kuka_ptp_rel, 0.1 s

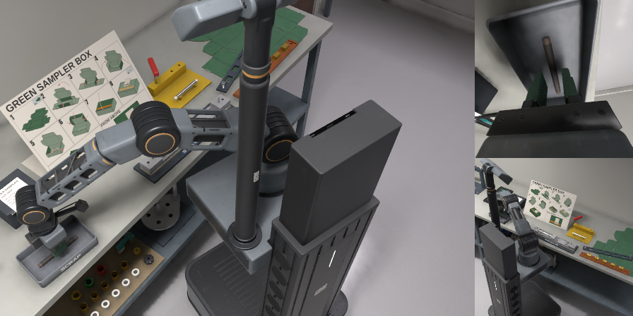R joints -74 60 62 0 58 -28, 220 570 43, 0 -1 -100, -98 -22 0, 28. Torso joints 490. Base. Camera -544 569 1168, 50 -38 -77, -59 -81 2

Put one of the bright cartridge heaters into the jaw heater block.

PTP_REL {A1 0.20, A2 -1.15, A3 1.05, A4 0.00, A5 0.10, A6 -0.20}
